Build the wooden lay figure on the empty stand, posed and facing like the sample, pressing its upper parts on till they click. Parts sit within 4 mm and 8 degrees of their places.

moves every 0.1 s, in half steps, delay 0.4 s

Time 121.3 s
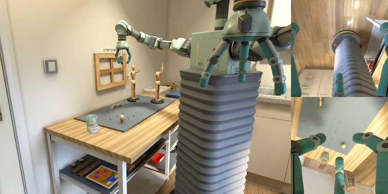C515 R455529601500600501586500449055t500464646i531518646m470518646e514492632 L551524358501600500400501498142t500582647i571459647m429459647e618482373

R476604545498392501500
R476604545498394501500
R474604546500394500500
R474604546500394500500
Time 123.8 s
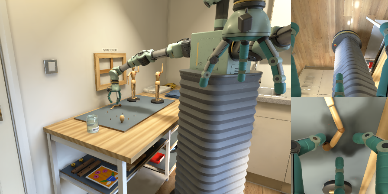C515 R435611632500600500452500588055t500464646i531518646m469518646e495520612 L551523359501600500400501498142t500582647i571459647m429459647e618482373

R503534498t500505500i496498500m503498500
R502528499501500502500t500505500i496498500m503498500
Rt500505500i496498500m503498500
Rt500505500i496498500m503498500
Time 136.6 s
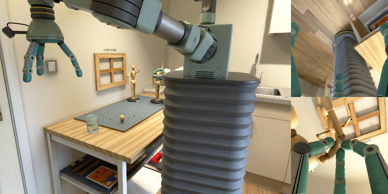C515 R517558654408514538466425444013t500480647i509507645m491508645e621559583 L426524392500600499427501568142t500582647i571459647m429459647e484482356

Ri506502501m495502501
Rt500501500
R511494496
R529492487
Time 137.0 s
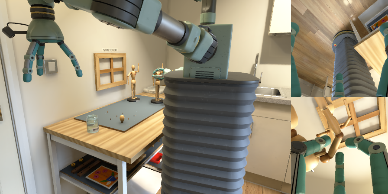C515 R517558654408514538466425444034t500472646i520512646m479512646e621559583 L426524392500600499427501568142t500582647i571459647m429459647e484482356

R552486478499498498500i501501500
R573482470495496496500
R572470473484486489500
R556460485464472475500
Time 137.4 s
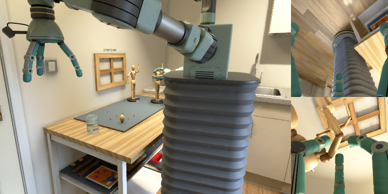C515 R517558653408514538466425444037t500473646i523513646m477513647e621559583 L426524392500600499427501568142t500582647i571459647m429459647e484482356

R531450498444458461500e516354596
R511446510432450452500e475326629
R497442514428456443500e442318633
R488438514437476430500e422322619
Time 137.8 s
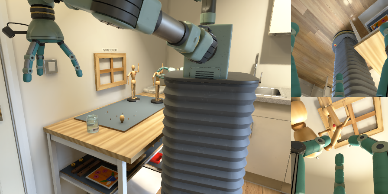C515 R528555649407521532464423447037t500473646i523514646m477513647e631552580 L426524392500600499427501568142t500582647i571459647m429459647e484482356

R480442517450498418500
R475454520468520407500
R472464526481532402500
R467470531489538397500
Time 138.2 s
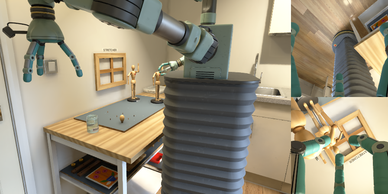C515 R529548651415552499452420465038t500473646i524514646m477513647e626526599 L426524393500600499427501568142t500582647i571459647m429459647e484482356

R466478537492540397500
R463488539494542401500
R463502536496536416500e305434524
R469518530499526440500e345458510
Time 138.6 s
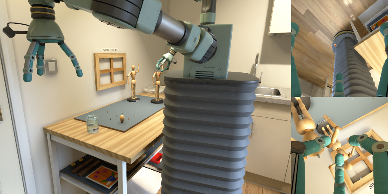C515 R526543655449586496416449482038t500473646i524514646m477513647e608505611 L426524392500600499427501568142t500582647i571459647m429459647e484482356

R480524521e397478504
Re444490501
hold
R503502501
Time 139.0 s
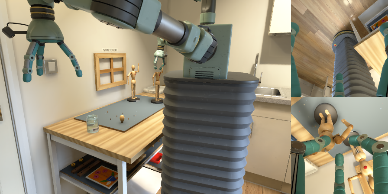C515 R521544660493600499400493500038t500473646i524514646m477513647e580495616 L426524393500600499427501568142t500582647i571459647m429459647e484482356

hold
hold
hold
hold
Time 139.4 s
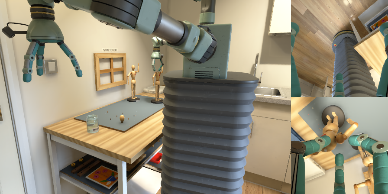C515 R520546662499600499400499503038t500473646i524514646m477513647e574494616 L426524392500600499427501568142t500582647i571459647m429459647e484482356

hold
R504494495
hold
hold
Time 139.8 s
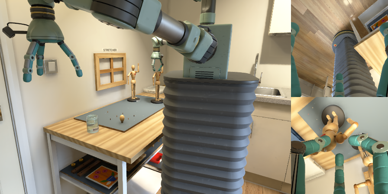C515 R520547662499600500400499503038t500473646i524514646m477513647e574494616 L426524392500600499427501568142t500582647i571459647m429459647e484482356

hold
hold
R501498497t500505500i496498500m505497500
hold
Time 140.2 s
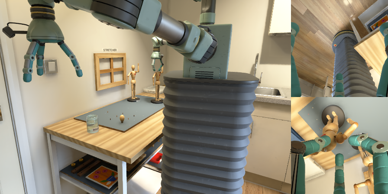C515 R520546662499600500400499503038t500473646i524514646m477513647e574494616 L426524392500600499427501568142t500582647i571459647m429459647e484482356

R501500497t500505500i496498500m505497500
Rt500505500i496498500m505497500
R501500497501500497500t500505500i496498500m505497500
Rt500505500i496498500m505497500
R502500499t500505500i496498500m505497499
Rt500505500i496497500m505497499
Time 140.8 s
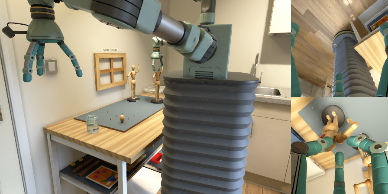C515 R520547662499600500400499503027t500479646i520512646m482510647e574494616 L426524392500600499427501568142t500582647i571459647m429459647e484482356

R503500498t500505500i496497500m505497500
R502500496t500505500i496497500m504498500
R502500496t500505500i496498500m504498500
R501502497t500505500i496498500m505497500
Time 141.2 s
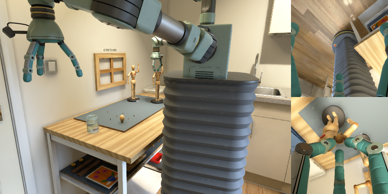C515 R520547662500600500400500503017t500484647i516510646m487507647e573494616 L426524392500600499427501568142t500582647i571459647m429459647e484482356

R501504497t500505500i496498500
R501508497t500504500i496497500
R502510499i495497500m503498499
R503512498i497498499
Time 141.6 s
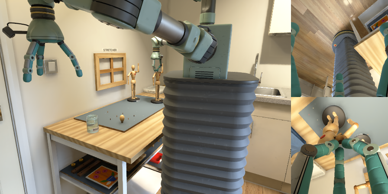C515 R520547662500600500400500503004t500491647i511506647m493504647e573494616 L426524392500600499427501568142t500582647i571459647m429459647e484482356

R503514498t500506497i495497497m508495496
R502518496t500507497i495497497
R502522496t500509496i492495495m511493494
R503526498
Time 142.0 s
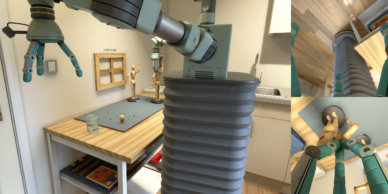C515 R520549662500600500400500503000t500493648i508505648m493504648e573494616 L426524392500600499427501568142t500582647i571459647m429459647e484482356

R503526498
R503524498
R503512498
R504496500
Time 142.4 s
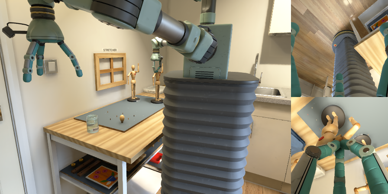C515 R520550662500600501400500503000t500494648i508504647m494504648e574495616 L426524392500600499427501568142t500582647i571459647m429459647e484482356

R504482500
R503470498
R502468496
Rm509494494
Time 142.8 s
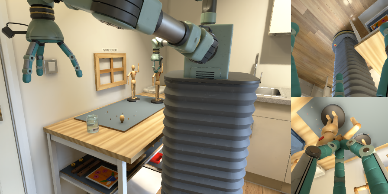C515 R520550662500600501400500503000t500493648i508504647m493504648e573495616 L426524392500600500427501568142t500582647i571459647m429459647e484482356

Ri491495495m510493493
Rt500509495m511492493
Rt500510494i489494493m513492492
Rt500511494i488493493m514491491
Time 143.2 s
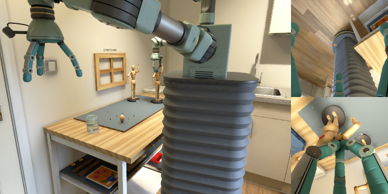C515 R520547662500600500400500503000t500494648i507504647m494504648e573494616 L426524393500600499427501568142t500582647i571459647m429459647e484482356

Rt500510495i490494494m512492492
Rt500504497i496497497m506495496
R501486495t500501498i499499498m503498497
R501468490500498500500t500487500i510506500m490505499
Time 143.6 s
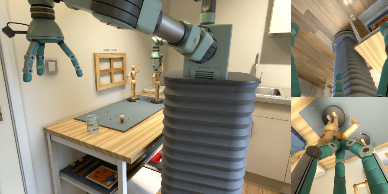C515 R520546662500600500400500503000t500495647i507504647m495504648e573494616 L426524392500600499426501568142t500582647i571459647m429459647e484482356

R489468469500492500500t500475500i522513501m477513500
R473486439500484500500t500472500i525515501m473515500
R455514410500478500500t500479499
R446536390500472500500i509505499
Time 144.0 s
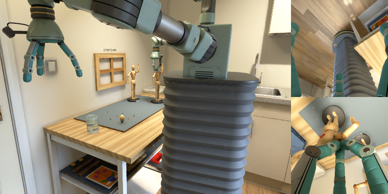C515 R520546662500600500400500503000t500493647i508505646m494505647e573493616 L426524392500600499427501568142t500582647i571459647m429459647e484482356

R439548380500470500500t500496500m496502500
R439554376500468500500m499500500
R439556376498468501500
R438556374498468501500
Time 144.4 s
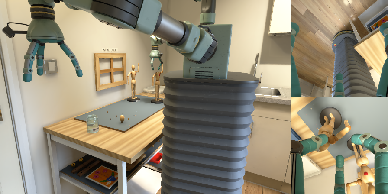C515 R515544653501600500400501496057t500463647i532519647m469519647e575494616 L426524392500600499427501568142t500582647i571459647m429459647e484482356

R439556376498468501500
R438556374498468501500
R439556376498468501500e439510495
R439558376498468501500
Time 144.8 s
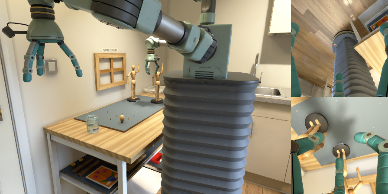C515 R506553635501600501402501479061t500461647i533519646m467519647e573497616 L426524392500600499427501568142t500582647i571459647m429459647e484482356

R439558376498468501500
R439558376498468501500
R439556376498468501500
R439556376498468501500
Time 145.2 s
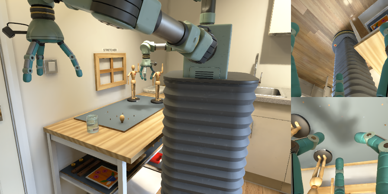C515 R498561618501600501406501465061t500461647i533519646m467519647e568499616 L426524392500600499427501568142t500582647i571459647m429459647e484482356

R439556376498468501500
R440556377500468500500
R438558378501470502500
R438558378501470502500
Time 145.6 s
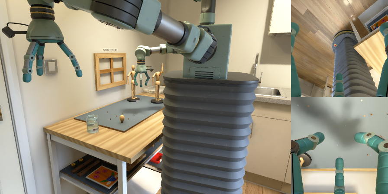C515 R487571597501600500415501448061t500461647i533519646m467519647e553502613 L426524392500600499427501568142t500582647i571459647m429459647e484482356

R439558376498468501500e390538442
R440556377498468501500e391536435
R440556377498468501500
R440558377498468501500
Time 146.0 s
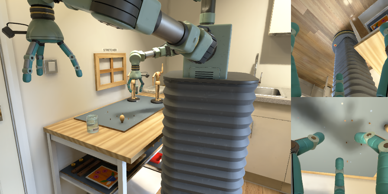C515 R478580579501600501424501435061t500461647i533519646m467519647e538508607 L426524392500600499427501568142t500582647i571459647m429459647e484482356

R440558382498470501500
R446560390500472500500
R457562414501478502500
R474562446
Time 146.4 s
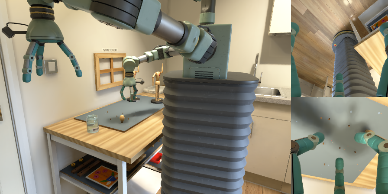C515 R470588562501600500435501424061t500461647i533519646m467519647e526511600 L426524392500600499427501568142t500582647i571459647m429459647e484482356

R489550474
R499532491
R502514499498498501500
hold
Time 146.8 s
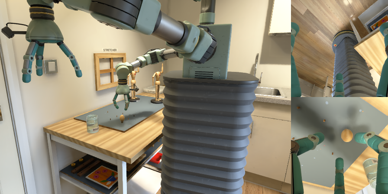C515 R460599543501600500448501415061t500461647i533519646m467519647e511520586 L426524392500600499427501568142t500582647i571459647m429459647e484482356

hold
hold
hold
hold
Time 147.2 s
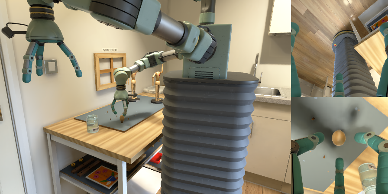C515 R459604541500600500450501414061t500461647i533519646m467519647e511523584 L426524392500600499427501568142t500582647i571459647m429459647e484482356

R504496502
R505498504
hold
R503498505
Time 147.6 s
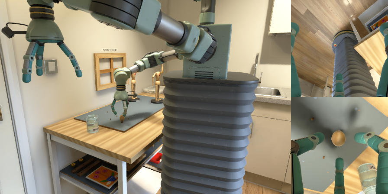C515 R459604541500600500450500413061t500461647i533519646m467519647e511523584 L426524392500600499427501568142t500582647i571459647m429459647e484482356

hold
hold
hold
R503506501t500504500i497498500m504497500
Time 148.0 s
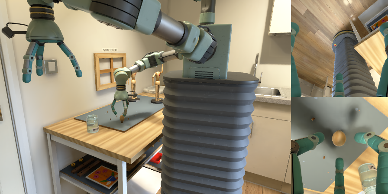C515 R459604542500600500450500413061t500461647i533519646m467519647e511523584 L426524392500600499427501568142t500582647i571459647m429459647e484482356

R503518501501500502500t500505500i496498500m505497500
R503532501t500505500i496498500m505497500
R504540502t500505500i496498500m505497500
R504538502t500505500i496498500m505497500
R503530501t500505500i496498500m505497500
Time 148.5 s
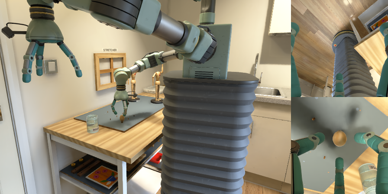C515 R459605542500600500450500413055t500464647i531518646m469517647e511523584 L426524392500600499427501568142t500582647i571459647m429459647e484482356

R503518501t500505500i496498500m505497500
Rt500505500i496498500m505497500
Rt500505500i496497500m505497500
Rt500505500i496497500m505497500
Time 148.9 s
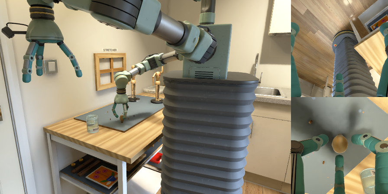C515 R459610542500600500450500413045t500470647i527516646m474515647e511526583 L426524392500600499427501568142t500582647i571459647m429459647e484482356

Rt500505500i496497500m505497499
Rt500505500i496498500m505497499
Rt500501500i499499500m502499499
R503494501t500507497i491495496m510495496
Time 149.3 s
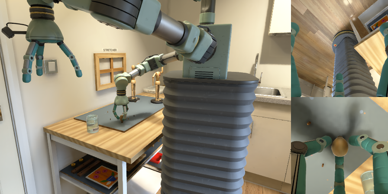C515 R459612542500600500450500413031t500477647i522513646m481511647e511528583 L426524392500600499427501568142t500582647i571459647m429459647e484482356

R503476501t500513494i484491492m517490491
R505454504t500516492i479488489m521488488
R512426521
R525410541i480489489
